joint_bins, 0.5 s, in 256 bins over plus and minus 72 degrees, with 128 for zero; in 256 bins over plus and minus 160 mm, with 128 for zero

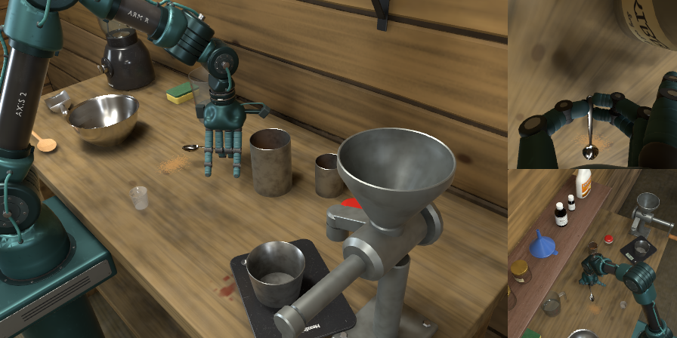R joints 18 23 111 -1 46 124, 495 -152 44, 1 1 -100, -78 -62 -2, 2, tips 0 -13 128, 35 92 138, 12 7 131, -12 7 130, -35 92 138. Camera -78 -937 663, 52 63 -57, 74 -67 -7

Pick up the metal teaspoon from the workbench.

121 116 130 142 125 120 0 128 128 128 128 128 128 128 128 128 128 127 127 128 128 128
